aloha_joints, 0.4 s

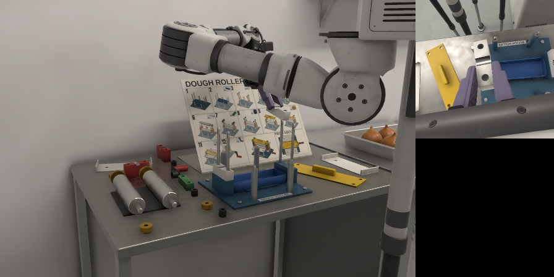R joints 1 103 86 103 -139 -107 -72, 426 -305 218, -47 43 -77, 64 77 4, 21. Torso joints 688. Base. Camera 266 776 400, 30 -92 -25, -95 -31 0
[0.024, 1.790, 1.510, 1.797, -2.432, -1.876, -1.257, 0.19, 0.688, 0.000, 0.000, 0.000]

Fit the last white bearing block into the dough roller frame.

[0.088, 1.750, 1.526, 1.806, -2.451, -1.882, -1.221, 0.00, 0.687, 0.000, 0.000, 0.000]
